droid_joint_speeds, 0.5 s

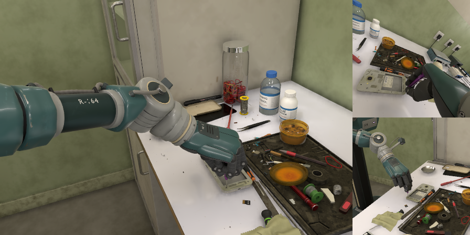R joints 103 65 -122 100 43 -46 86, 618 -336 55, 19 6 -98, 91 -39 15, 0, tips 16 38 124, 24 54 125, 6 54 125, -10 41 61, -21 40 55. Torso joints 576. Camera 398 -757 447, 26 83 -49, 94 -33 -8

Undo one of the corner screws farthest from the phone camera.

[0.06, 0.09, -0.10, -0.28, 1.21, 0.70, -1.83, 1.00, 0.000, 0.000, 0.000, 0.000, 0.000, 0.000, 0.000, 0.000, 0.000, 0.000, 0.000, 0.000, 0.000, 0.000, 0.000, 0.003]
